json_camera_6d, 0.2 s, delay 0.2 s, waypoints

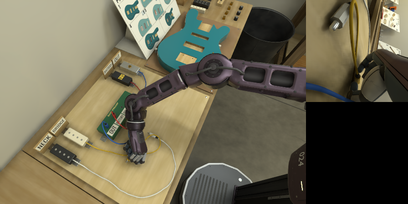R -82 200 641, -55 75 37, 65 66 -38, 12, tips 14 22 90, 15 57 92, 6 36 62, -9 33 56, -18 32 50. Base. Camera 656, 1 -51 -86
{"arm": {"position": [-0.082, 0.200, 0.641], "rotation": [0.529, -0.029, 0.848, 0.648, 0.659, -0.382], "gripper": 0.012, "thumb": [0.014, 0.022, 0.090], "index": [0.015, 0.057, 0.092], "middle": [0.006, 0.036, 0.062], "ring": [-0.009, 0.033, 0.056], "little": [-0.018, 0.032, 0.050]}, "base": [0.000, 0.000, 0.000]}

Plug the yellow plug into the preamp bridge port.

{"arm": {"position": [-0.080, 0.199, 0.640], "rotation": [0.536, -0.020, 0.844, 0.639, 0.663, -0.390], "gripper": 0.003, "thumb": [0.015, 0.027, 0.090], "index": [0.015, 0.048, 0.092], "middle": [0.005, 0.036, 0.062], "ring": [-0.009, 0.033, 0.056], "little": [-0.018, 0.032, 0.050]}, "base": [0.000, 0.000, 0.001]}
